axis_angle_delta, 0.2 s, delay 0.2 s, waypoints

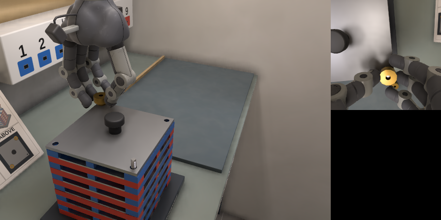R 643 189 203, 0 0 -100, 100 8 0, 23, tips 0 -20 175, 30 13 176, 0 26 178, -30 10 175. Base. Camera 270 530 462, 47 -72 -51, -82 -57 4

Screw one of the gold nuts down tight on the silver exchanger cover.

position: 0.2 0.1 0.0; rotation: 0.00 0.00 -1.00 47.7; gripper: 0.8; thumb: 0.0 1.0 -0.4; index: 0.0 0.1 0.0; middle: 0.0 -1.1 -0.3; ring: 0.0 0.1 0.0
base: 0.0 0.0 0.0
